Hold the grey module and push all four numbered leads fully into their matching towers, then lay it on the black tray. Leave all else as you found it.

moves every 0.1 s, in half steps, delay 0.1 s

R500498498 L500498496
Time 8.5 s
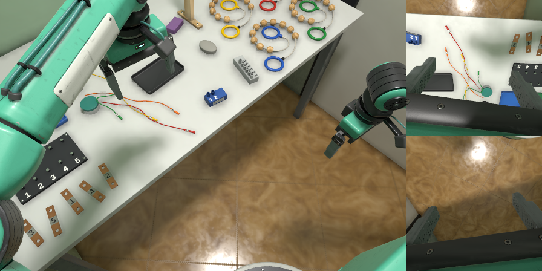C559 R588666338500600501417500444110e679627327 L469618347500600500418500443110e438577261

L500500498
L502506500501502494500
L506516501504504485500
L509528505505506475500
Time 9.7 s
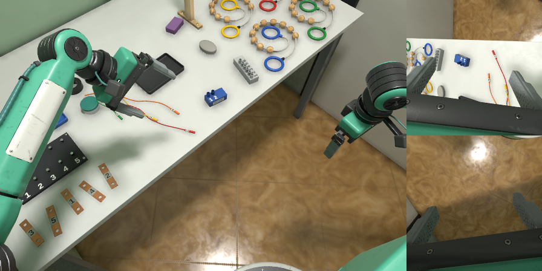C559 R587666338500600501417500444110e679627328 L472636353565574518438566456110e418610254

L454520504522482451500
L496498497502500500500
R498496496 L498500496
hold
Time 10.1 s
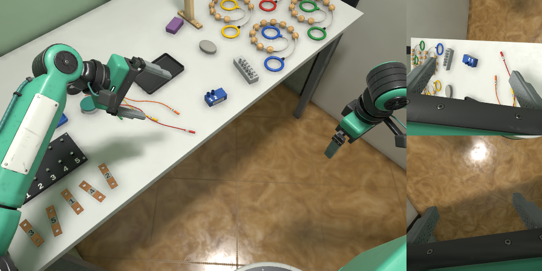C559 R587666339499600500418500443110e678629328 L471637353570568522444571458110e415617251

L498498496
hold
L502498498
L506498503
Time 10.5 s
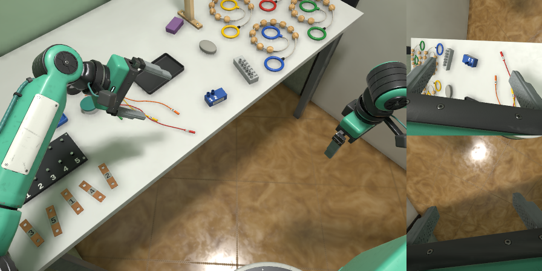C559 R588666339500600501417500444110e678628328 L471638353570568522444571458110e415617251

L511498507
L513498506
hold
R502498498
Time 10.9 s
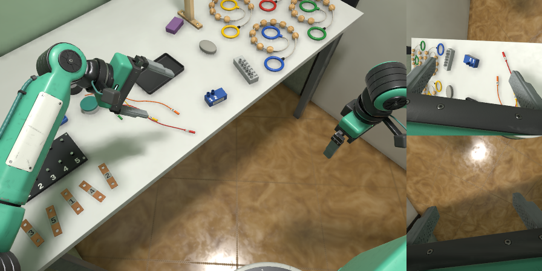C559 R587666339500600501417500444110e678627328 L473638355570568522444571458110e416617253

hold
hold
L506498503
L515498510
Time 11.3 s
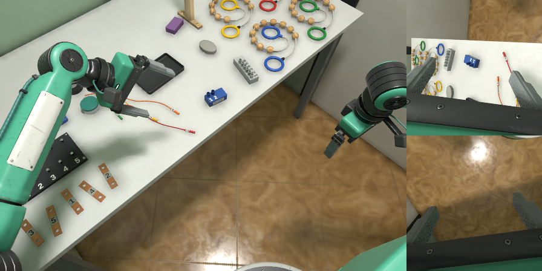C559 R587666339500600501417500444110e678627328 L473638355570568522444571458110e416617253

R502500498 L525498519
L531498524
L527498521
L518498514
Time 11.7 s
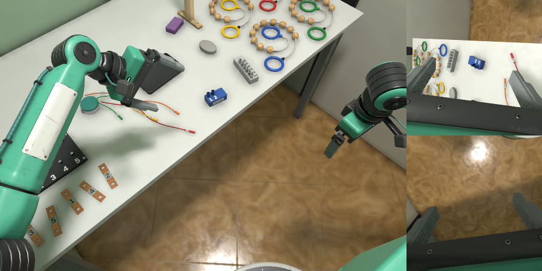C559 R587666339500600501417500444110e679627328 L479638360570568522444571458110e420617258

L509498505
hold
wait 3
L500496496
hold
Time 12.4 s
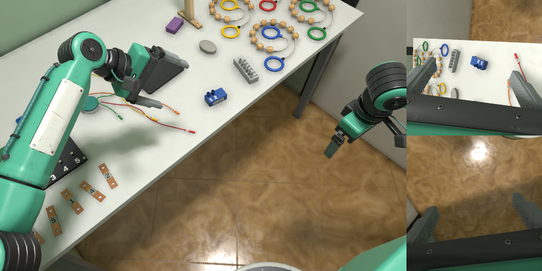C559 R587666338500600501417500444110e678627328 L481638361570568522444571458110e422617260

hold
L500498496
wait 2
Le505514507
Re498502500 Le509538509
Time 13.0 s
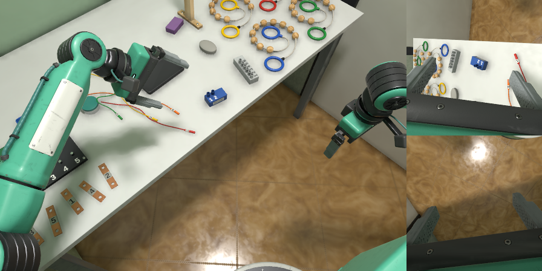C559 R587666338500600501417500444110e678628328 L481637361570568522444571458110e422618260

Le514560516
Re500500500 Le516564516
Le523566519
Le529566523
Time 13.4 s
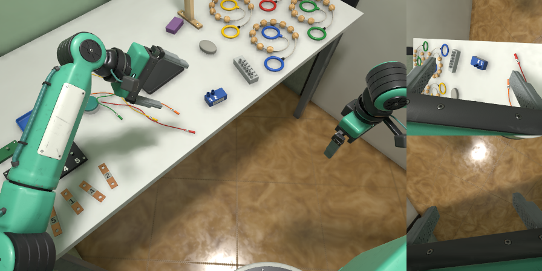C559 R587666338500600501417500444110e679627328 L481637361570568522444571458110e424628262

Le535562526
Le537556524
L500498496e543556525
Le548552526
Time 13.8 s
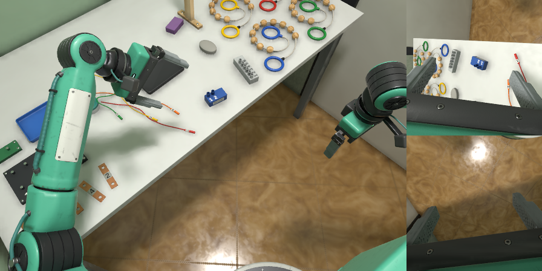C559 R587666338500600501417500444110e678627328 L481637361570568522444571458110e433644268

Le552546528
Le556542529
Le560538529
Le560530529
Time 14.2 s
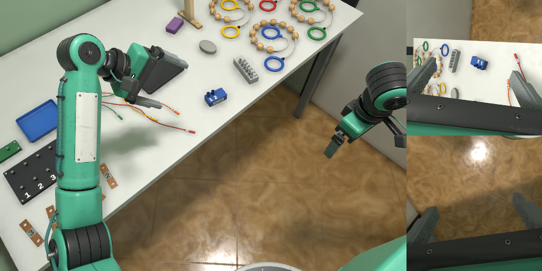C559 R587666338500600501417500444110e678627328 L480637361570568522444571458110e441652272

Le543518519
hold
hold
hold
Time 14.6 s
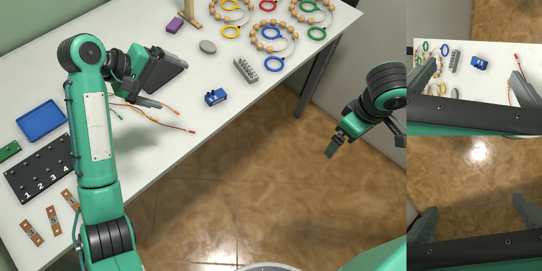C559 R588666339500600501417500444110e678627328 L481637361570568522444571458110e450657276

R495498507502500502495 L494498497502498498491
R488500518504502501490 L489500495503496496483e484506488
R474502535506502503500e464568533 L479504493505494493500e469508478
R462502551509502505495e456554538 L470506490507492491491e464516468
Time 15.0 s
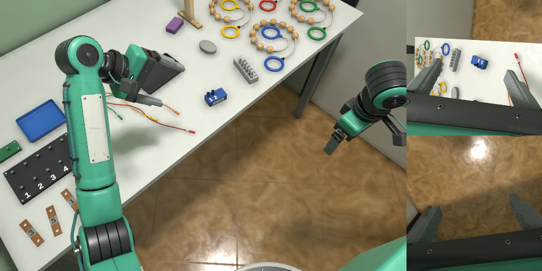C559 R586666341499600502417500444100e676633330 L480637361571567524445573458093e448658275

R450502567511504507500e451540542 L462508487508490487500e472528465
R445502577513504506496e449528543 L458508487510488485491
R442502584515504508500e449520541 L456508487512488482500
R440504586515506508494e448520539 L456508485512488482492
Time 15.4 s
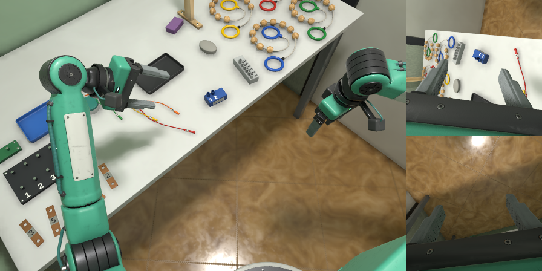C559 R576667355495599509416501446091e666642338 L472640359574558533455580459075e442663268

R440504584515506508500e446528535 L456508485510488483500
R442502584515504508496 L456508485510488481491
R442504584515504510500 L458508485510490481500
R440504586515504510495 L456510485510490483492
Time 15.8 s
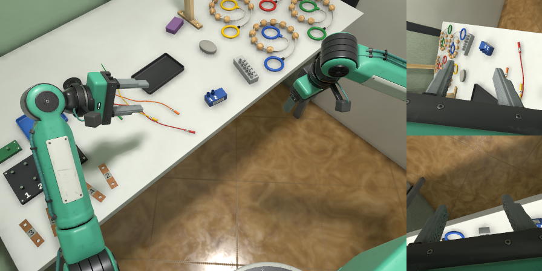C559 R563668374490598520414501449081e654647346 L462642356578545544471588463058e440672260

R442502586515506510500 L456508485510490483500
R442504584515506510500 L456508485510490481500
R445510577513504508500 L460506487510492483500
R450514571511504509500 L466504488508494485500
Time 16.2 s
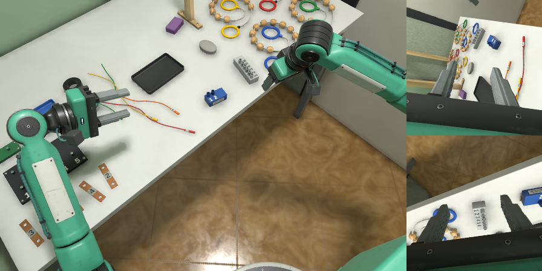C559 R549670396484594531412501453076e638654353 L451644354579528554488594468050e440681253

R462520555511504507500 L477502491505496489500
R474522537509502505500 L487502494503498494500
R488520520 L493498495
R497516506
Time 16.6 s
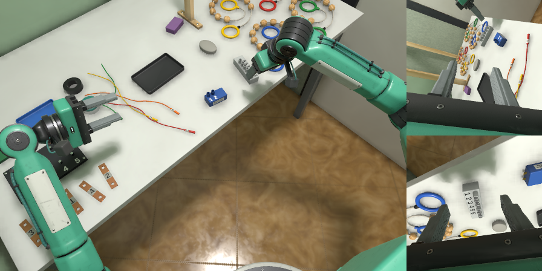C559 R542674406481591537411500454076e633656354 L447645352580521557495596471050e441683252

hold
R500502496
hold
hold
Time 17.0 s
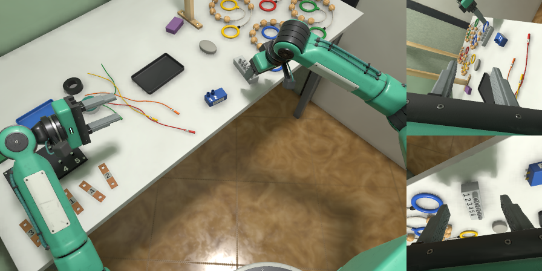C559 R541676407481591537411500454076e633657353 L447645352580521557495596472050e441683252

hold
hold
hold
R501494496
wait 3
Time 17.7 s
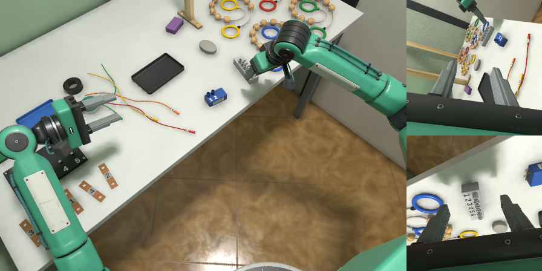C559 R542676407481591537411500454076e633657353 L447645352580521557495596472050e441683252

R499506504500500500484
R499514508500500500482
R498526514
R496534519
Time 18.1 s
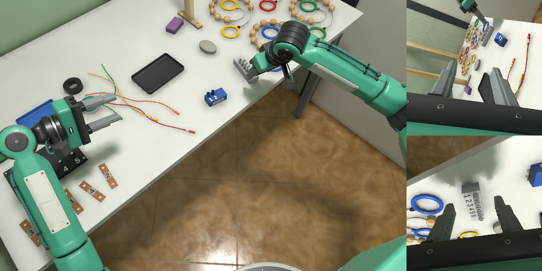C559 R542678408481591537411500454058e633658353 L447645352580521557495596472050e441683252

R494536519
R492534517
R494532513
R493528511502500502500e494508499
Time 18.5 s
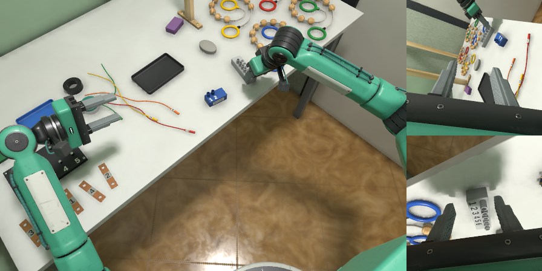C559 R540686413481591537411500454058e632661353 L447645352580521557495596472050e441683252

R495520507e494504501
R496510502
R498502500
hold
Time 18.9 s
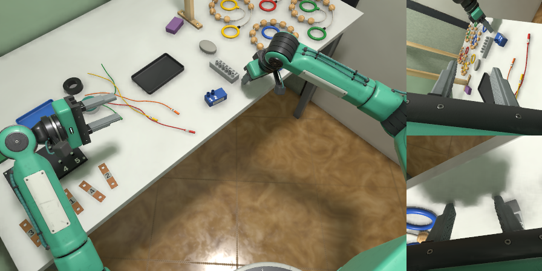C559 R539691415480591538411500454058e631662352 L447645352580521557495596472050e441683252

hold
R493494495498496498496
R483490494496492497494
R469484490495484495500
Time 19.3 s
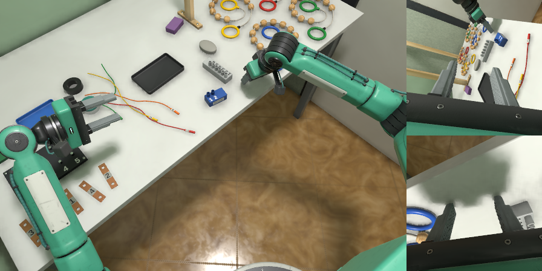C559 R539691414480591537412500453058e630662353 L447645352580521557495596472050e441683252

R458480487493478493500
R450476484491474493500
R450476484489474493500
R454484490491478495500
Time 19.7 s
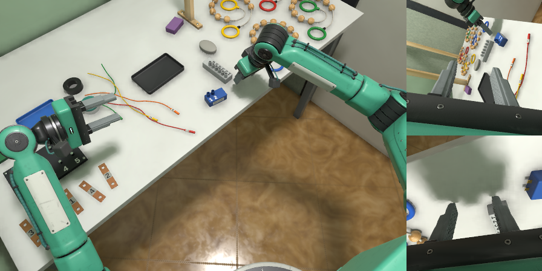C559 R529687412480594527421501438052e619659357 L447645352580521557495596472050e441683252

R461494497494482497497
R470508506498490498497
R477518513
R482522514
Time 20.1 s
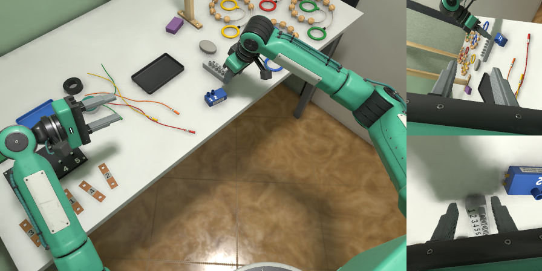C559 R521687412480596521428500430049e612659358 L447645352580521557495596472050e441683252

R486520514500500500500
R489514509
R493508505
hold
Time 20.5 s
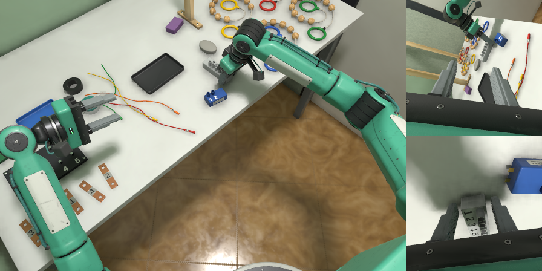C559 R518692416480596521428500430049e608660358 L446645352580521557495596472050e441683252

hold
hold
R502498500500500500460
R500498500500500500460
R500498498500500500460
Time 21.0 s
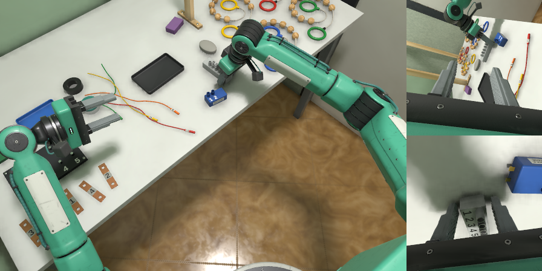C559 R518692416480596521428500430035e607660358 L446645352580521557495596472050e441683252

R500496496500500500490
R500492498500500500490
R500482498500500500490
R500464496
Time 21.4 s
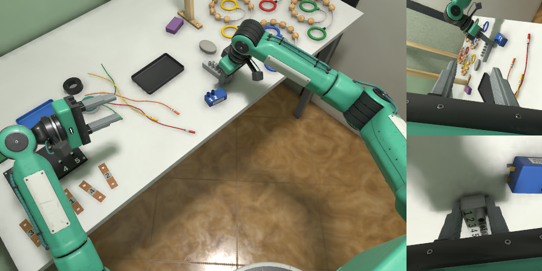C559 R518692416480596521428500430034e607660358 L447645352580521557495596472050e441683252

R499446494500498500500
R492436487500490500500
R481434476498482498500
R469444464494472497500
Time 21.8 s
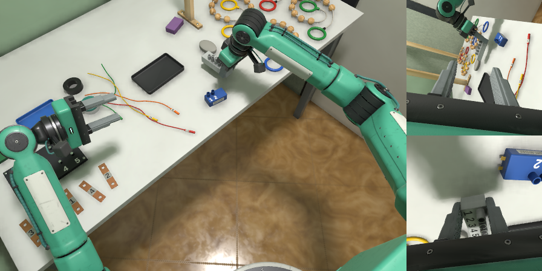C559 R517682415479596520431500428034e606656360 L447645352580521557495596472050e441683252

R460454453490462497500
R453462443490454499500e459476507
R448466438490450501500
R448466436488450503500
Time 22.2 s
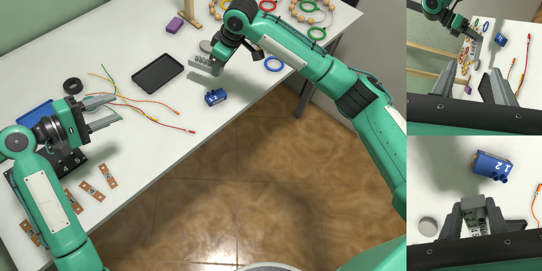C559 R507671404477597505457495410034e596650362 L446645352580521557495596472050e441683252

R448466438489450505500
R448466440489450507500
R448466436489450509500
R446464436489452511500e456472499
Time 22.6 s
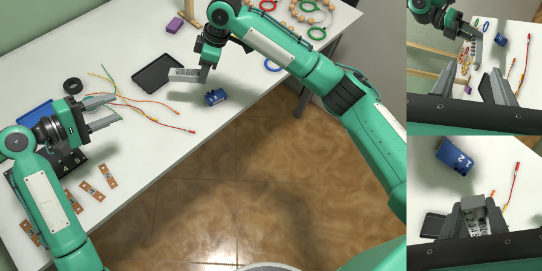C559 R496666392475596489490486401034e588648362 L446645352580521557495596472050e441683252

R446464438490452513500e458468499
R450466440490452515500e451482494
R450466438490452519500e448490490 L502498498
R450466442490456519500e457476493
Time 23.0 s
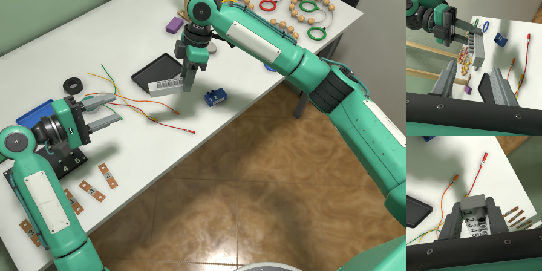C559 R483658377474592469533479408034e576643360 L446645352580521557495596472050e441683252

R457470449492464517500e463480493
R467476460494472515500e467494490
R478484472495482511500e477496493
R490490485497490506500
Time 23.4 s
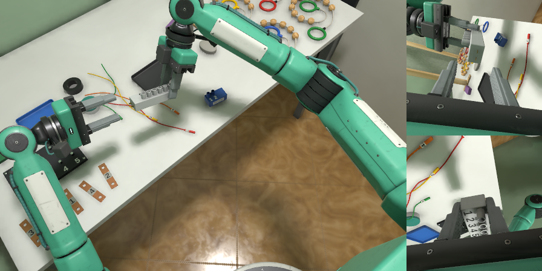C559 R474652367473586458558479421034e569640359 L446645352580521557495596472050e441683252

R497494494499496504500
hold
R502498498
hold
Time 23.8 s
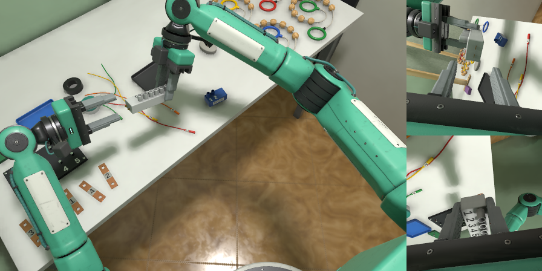C559 R473652366472585456560480423034e569640359 L446645352580521557495596472050e441683252

L504498498
L510496499
L522496501498498502497
L533496506499498504500
L538500513500498504497
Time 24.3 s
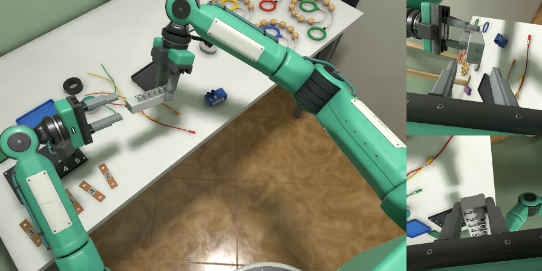C559 R473652366472585456560480423034e569640359 L449645352579522557495596471047e441684252

L541504521
L541508525500500500497
L540510527
L539510525
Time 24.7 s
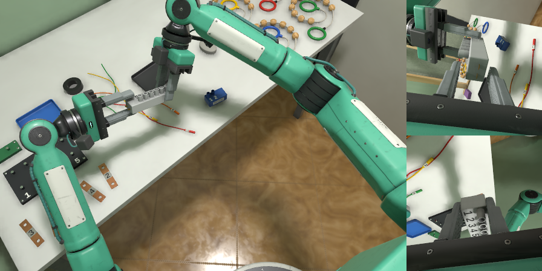C559 R473652366472585456560480423034e569640359 L457646357578523558494595471041e445685254

L537508526
L531506520
L522502513
L511502505
